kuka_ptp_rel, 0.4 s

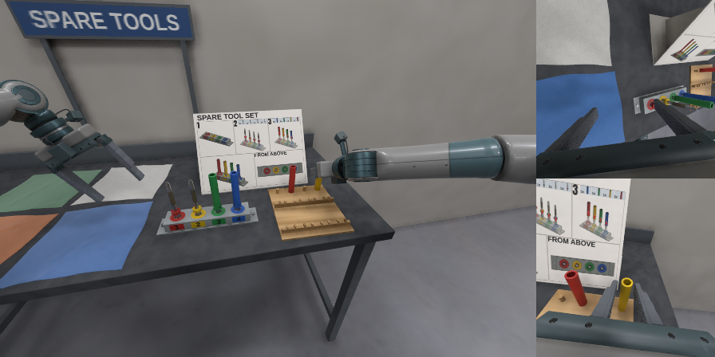R joints 114 57 -120 120 -145 58 -92, 733 -331 87, 85 -3 -53, -4 -100 -1, 38. L joints 116 45 -113 72 -49 82 -157, 691 307 130, 0 -42 -91, 1 -91 42, 128. Torso joints 552. Base. Head -11 32. Camera 143 -18 449, 83 -17 -53, -20 -98 0

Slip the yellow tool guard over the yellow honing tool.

R: PTP_REL {A1 0.00, A2 0.00, A3 -0.02, A4 -0.07, A5 0.12, A6 -0.07, A7 -0.11}
R: GRIP(29.9)
